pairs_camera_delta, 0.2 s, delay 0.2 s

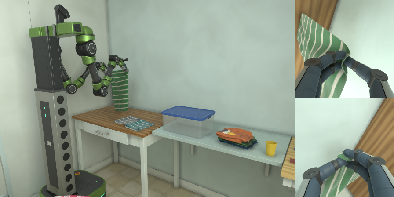R -215 -293 2190, 48 56 67, 7 74 -67, 0, tips 0 -3 140, 12 6 145, -12 5 144. L -419 -274 2368, 56 58 59, 17 -78 60, 0, tips 0 6 142, 12 -6 144, -12 -6 144. Base. Camera 1400, -2 -98 -20

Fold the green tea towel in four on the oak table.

R: position x=+0 y=+11 z=-1 rotation rx=+3.2 ry=+3.3 rz=+1.1 thumb thumb_x=+0 thumb_y=+13 thumb_z=-7 index index_x=+0 index_y=-15 index_z=-8 middle middle_x=+0 middle_y=-14 middle_z=-7 | L: position x=-8 y=-39 z=+3 rotation rx=+7.5 ry=-1.9 rz=+3.9 thumb thumb_x=+0 thumb_y=-17 thumb_z=-11 index index_x=+0 index_y=+15 index_z=-7 middle middle_x=+0 middle_y=+15 middle_z=-7 | base forward=+0 left=+0 turn_left=+0.0
